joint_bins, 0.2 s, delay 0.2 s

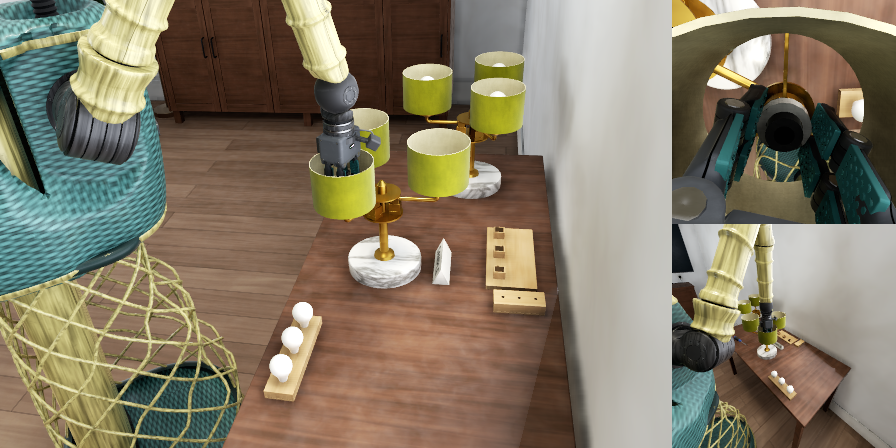R joints 153 12 -6 136 -28 -18 74, 508 -310 270, -1 0 -100, -86 -52 1, 38. Torso joints 687. Base. Camera 0 -1370 937, 35 77 -53, 89 -46 -7

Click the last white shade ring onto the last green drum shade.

128 128 128 128 128 128 128 65 128 128 128 128
